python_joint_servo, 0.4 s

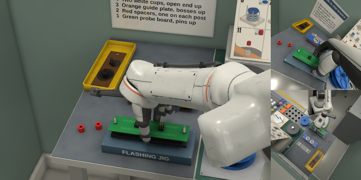R joints 11 -8 129 -56 45 64, 513 -174 72, 2 -2 -100, 56 -83 3, 53, tips 21 28 177, 34 102 178, 9 103 178, -14 61 79, -31 59 72. Torso joints 366. Base. Camera -105 412 892, 58 -51 -63, -68 -74 -3
arm.servo_j([0.195, -0.137, 2.250, -0.984, 0.777, 1.121])
arm.gripper.move(0.053)
arm.move_thumb(0.021, 0.028, 0.177)
arm.move_index(0.034, 0.102, 0.178)
arm.move_middle(0.009, 0.103, 0.178)
arm.move_ring(-0.014, 0.061, 0.079)
arm.move_little(-0.031, 0.059, 0.072)
torso.move(0.366)
base.move(0.000, 0.000, 0.000)

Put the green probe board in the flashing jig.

arm.servo_j([0.196, -0.124, 2.259, -0.999, 0.759, 1.152])
arm.gripper.move(0.038)
arm.move_thumb(0.022, 0.045, 0.174)
arm.move_index(0.033, 0.095, 0.177)
arm.move_middle(0.009, 0.096, 0.176)
arm.move_ring(-0.015, 0.061, 0.079)
